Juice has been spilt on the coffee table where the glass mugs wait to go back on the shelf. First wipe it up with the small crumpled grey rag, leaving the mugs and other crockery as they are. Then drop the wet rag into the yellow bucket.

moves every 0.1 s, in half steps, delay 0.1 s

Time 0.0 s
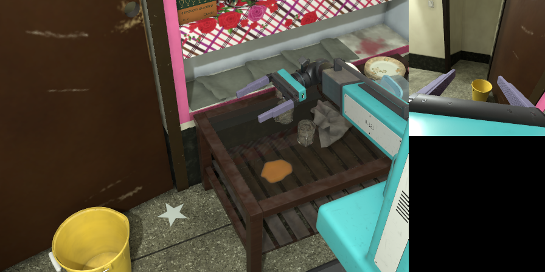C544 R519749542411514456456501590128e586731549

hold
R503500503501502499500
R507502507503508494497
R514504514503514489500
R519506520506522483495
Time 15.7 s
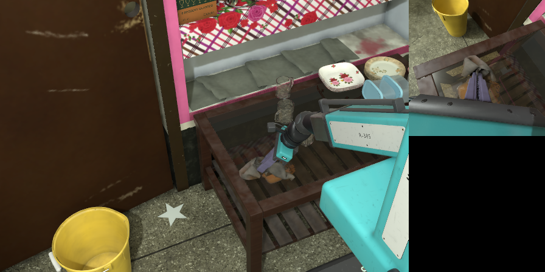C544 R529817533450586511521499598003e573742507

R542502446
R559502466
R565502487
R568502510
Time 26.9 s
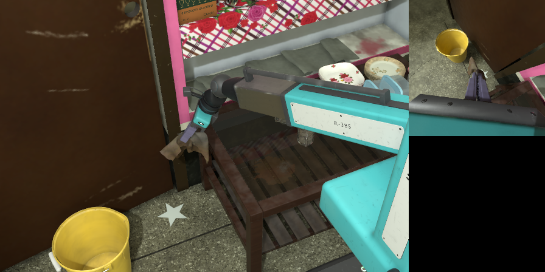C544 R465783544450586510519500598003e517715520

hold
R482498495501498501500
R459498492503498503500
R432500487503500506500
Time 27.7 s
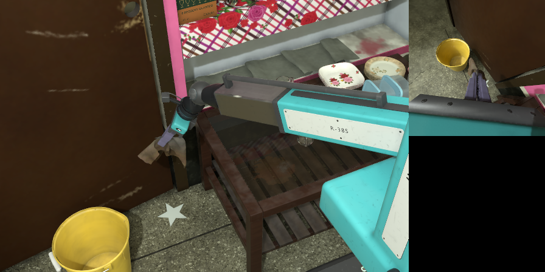C544 R443783540445583512519499598003e502717517

R395498465504498510500
R396498461503498511500
R395498459501498510500
R396504455501498510500
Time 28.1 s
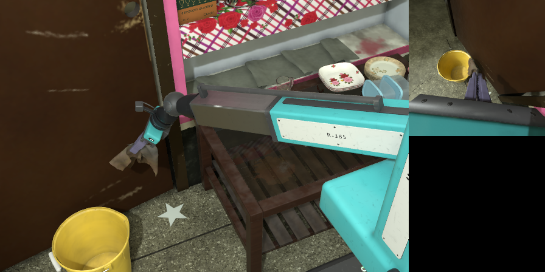C544 R421783532439578513518498598003e485720510

R399508452501498510500
R402514450501500510500
R404518448501500510500
R406528446500498511500
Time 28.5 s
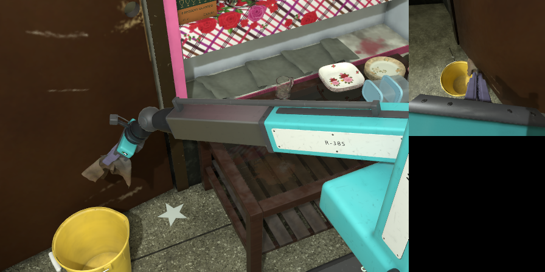C544 R396786521434574514518498598003e464726500

R412536446500498511500
R419548447501498510500
R428560450500498508500
R440572458498498507500
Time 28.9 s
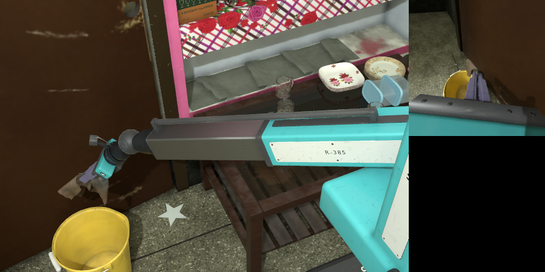C544 R379796510429569513517499598003e450738491

R454578466
R468564475500498503500
R482542484500500503500
R493520493500500503500
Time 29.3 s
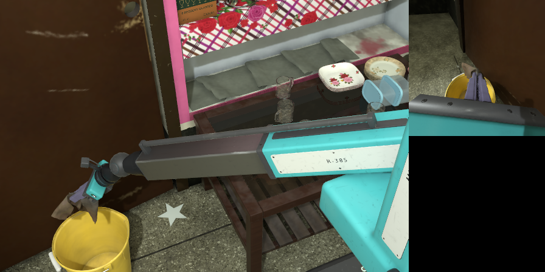C544 R372809504427567512517500599003e444750488

R499506496
hold
hold
hold
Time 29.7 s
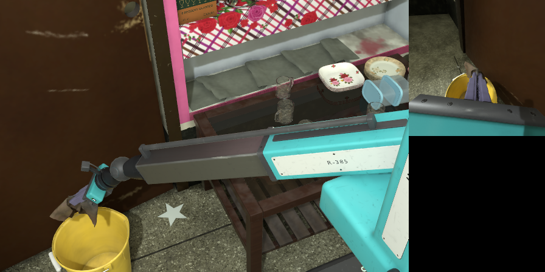C544 R371810504427567513517500599003e444753486

hold
hold
hold
hold
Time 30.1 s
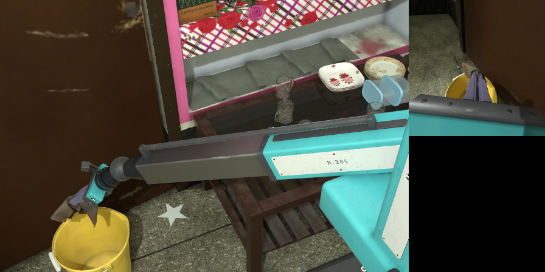C544 R371810504427567513517500599003e444753486

R500510500e499508501
R500526500e499524501
R500542500e499540501
R500550500e501550499
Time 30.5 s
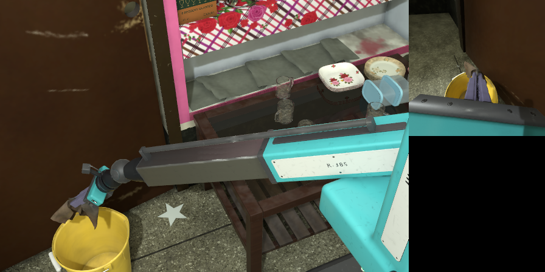C544 R371814504427567513517500599003e444756487

R500550500e501550499
R500544500e500544500
R500544500e500544500
R500544500e500544500
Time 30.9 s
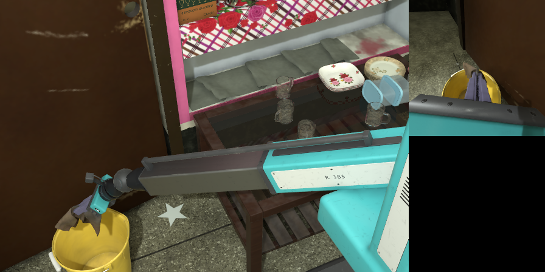C544 R371825504427567513517500599003e444766486

R500544500e500542500
R500532500e499534501
R500516500
hold
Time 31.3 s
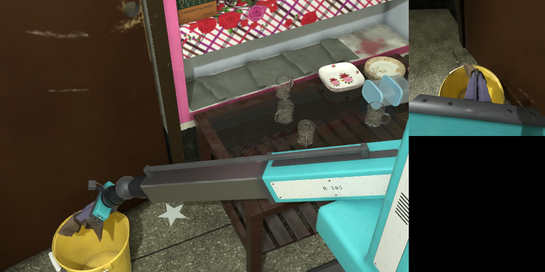C544 R371833504427567513517500599003e444775487

hold
hold
hold
hold
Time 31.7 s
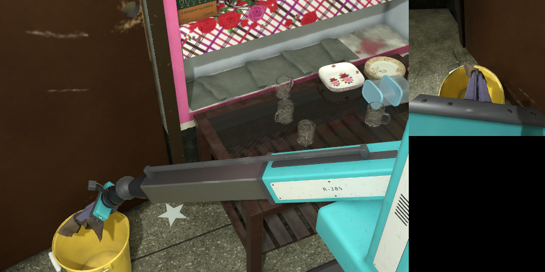C544 R371833504427567513517500599003e444775487

hold
hold
hold
hold
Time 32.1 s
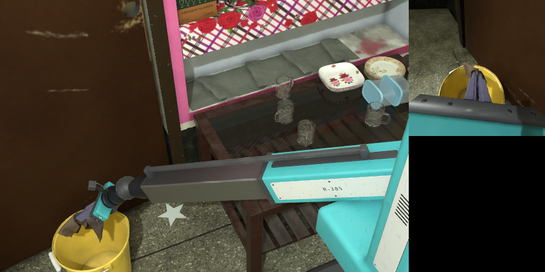C544 R371833504427567513517500599003e444775487

hold
hold
hold
hold
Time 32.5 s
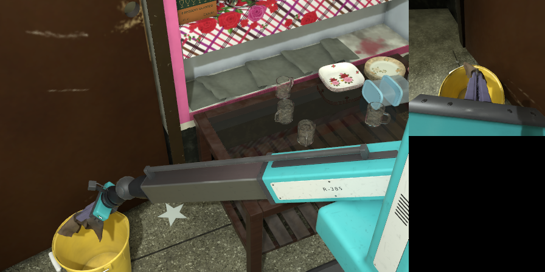C544 R371833504427567513517500599003e444775487

hold
hold
hold
hold
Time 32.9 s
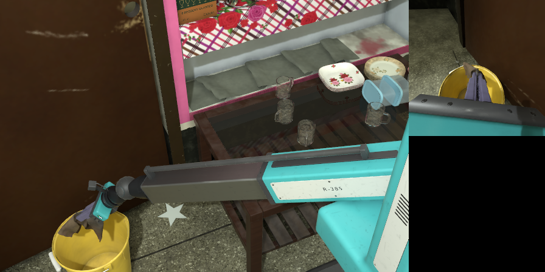C544 R371833504427567513517500599003e444775487

hold
hold
hold
R500500500500500500540
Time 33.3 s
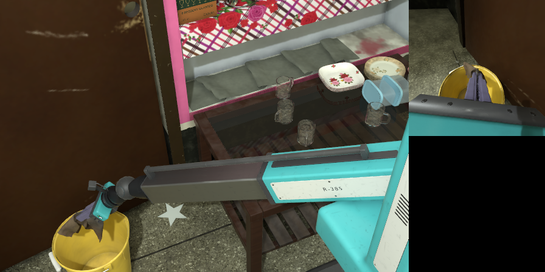C544 R371833504427567513517500599003e444775487

R500500500500500500540
R500500500500500500540
R500500500500500500540
R500500500500500500540
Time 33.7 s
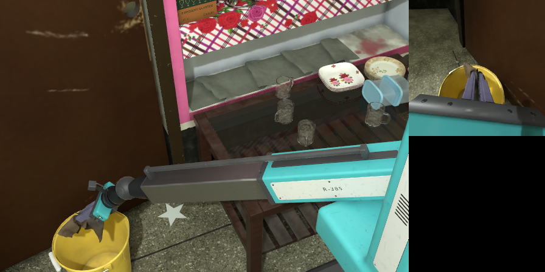C544 R371833504427567513517500599021e444775486

R500500500500500500540
R500500500500500500530
hold
R501496499500500500507
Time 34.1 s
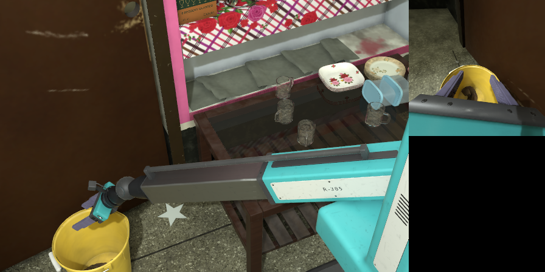C544 R371833504427567513517500599080e444775486

R507480499
R513458499500500500517
R520432498
R527414496500500500516
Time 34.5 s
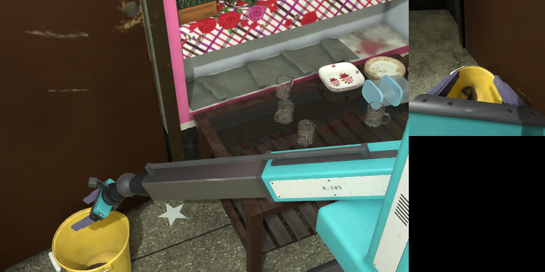C544 R374824503427567513517500599104e446768486

R531408495
R527414496500500500507
R521434496
R513456499
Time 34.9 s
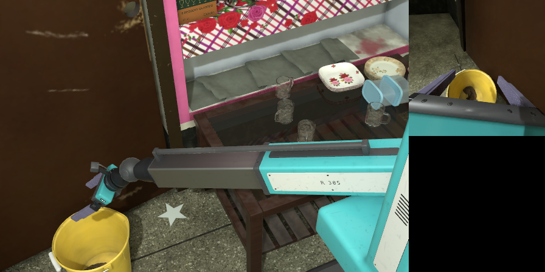C544 R379808502427567513517500599127e452755485

R507480499
hold
hold
hold
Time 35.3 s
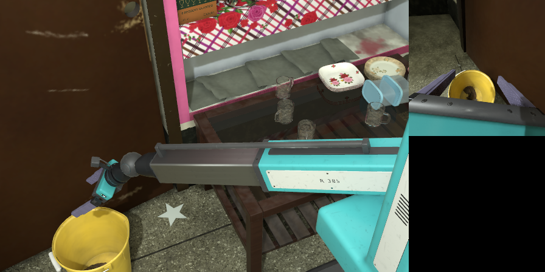C544 R380804502427567513517500599127e454749484

hold
hold
hold
hold
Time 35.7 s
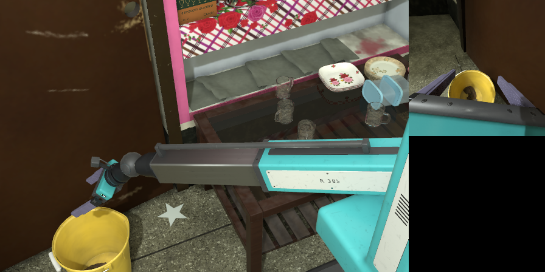C544 R380804502427567513517500599127e454749484

hold
hold
hold
hold
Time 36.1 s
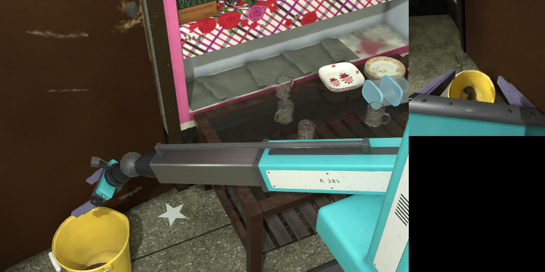C544 R380804502427567513517500599127e454749484

hold
hold
hold
hold
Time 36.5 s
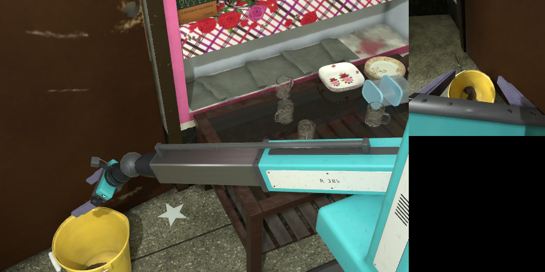C544 R380804502427567513517500599127e454749484

done
